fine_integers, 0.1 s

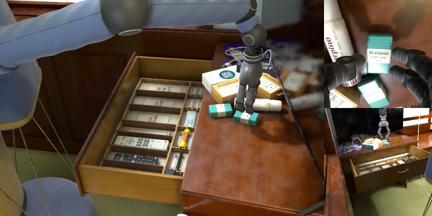R 942 -248 925, 0 0 -100, -52 -85 0, 37, tips 0 -31 177, 15 29 178, -15 29 178. Base. Camera 589 -1397 1823, 3 79 -61, 99 -9 -7
94216,-24817,92495,-30229,8547,-45,3711,0,-3051,17694,1517,2910,17801,-1517,2909,17791,0,0,0

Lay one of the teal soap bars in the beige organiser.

94255,-24961,92033,-30239,8551,-103,3732,0,-3098,17687,1517,2861,17795,-1517,2953,17781,-18,1,-2
